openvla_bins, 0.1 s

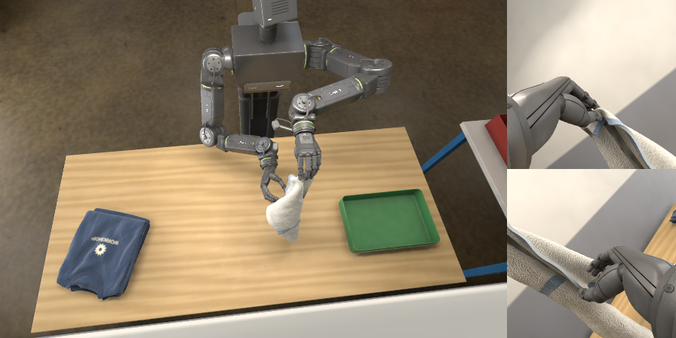R 95 89 1027, 66 68 -32, -75 58 -30, 32, tips 13 17 105, 18 62 105, 4 62 105, -11 62 102, -23 64 92. L 135 19 809, 2 96 27, -3 -27 96, 1, tips 13 -29 105, 18 -42 106, 2 -42 107, -12 -41 104, -23 -39 92. Base. Camera 1320, 1 -44 -90

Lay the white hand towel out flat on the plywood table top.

129 131 127 128 128 128 101 128 128 128 128 128 128 128 128 128 128 128 128 128 128 128 128 128 128 128 128 128 0 128 128 128 128 128 128 128 128 128 128 128 128 128 128 128 128 128 128
